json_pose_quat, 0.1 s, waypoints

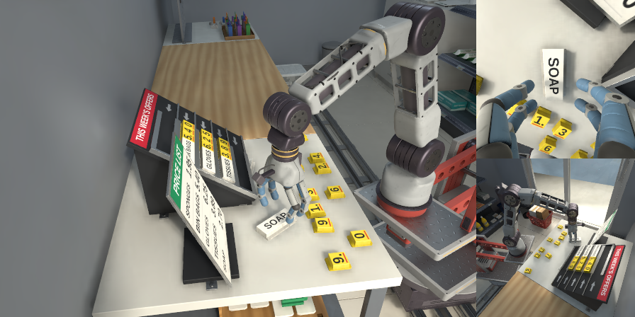R 834 30 50, 1 -1 -100, 21 -98 1, 65, tips 18 -41 146, 18 41 147, -18 40 146, -18 -40 146. Base. Camera 1222 575 629, -38 -75 -55, -88 47 -4
{"arm": {"position": [0.834, 0.030, 0.050], "rotation": [0.005, 0.994, 0.106, 0.004], "gripper": 0.065, "thumb": [0.018, -0.041, 0.146], "index": [0.018, 0.041, 0.147], "middle": [-0.018, 0.040, 0.146], "ring": [-0.018, -0.040, 0.146]}, "base": [0.000, 0.000, 0.000]}

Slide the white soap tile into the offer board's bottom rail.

{"arm": {"position": [0.835, 0.033, 0.043], "rotation": [-0.001, 0.995, 0.103, 0.004], "index": [0.018, 0.041, 0.146], "ring": [-0.018, -0.041, 0.147]}, "base": [0.000, 0.000, 0.001]}
